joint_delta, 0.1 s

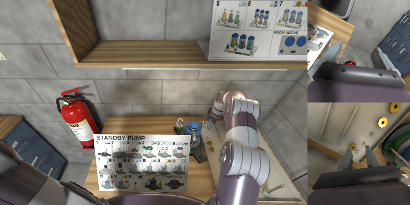R joints 19 51 18 60 0 52 -64, 551 -354 75, 0 1 -100, -71 71 1, 39. L joints 69 -11 25 134 0 32 -52, 137 386 178, 0 -1 -100, -30 95 -1, 94. Torso joints 768. Base. Camera 24 1 769, 72 1 -69, 1 -100 0

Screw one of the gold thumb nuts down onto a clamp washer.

R502563474439497518455500 L501500500500499500499500 B500500500
